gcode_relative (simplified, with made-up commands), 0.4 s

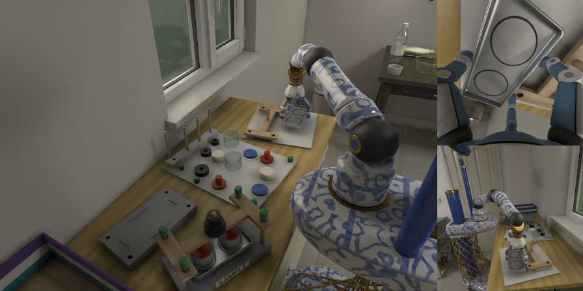R 392 -532 60, -2 1 -100, 100 -3 -2, 110, tips 0 -74 146, 49 32 148, -46 32 147. Base. Camera 103 690 744, 41 -71 -58, -88 -47 -5

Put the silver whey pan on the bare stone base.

G91 G1 X11.0 Y89.4 Z24.2 A-0.2 B0.1 C-0.6 S95.8
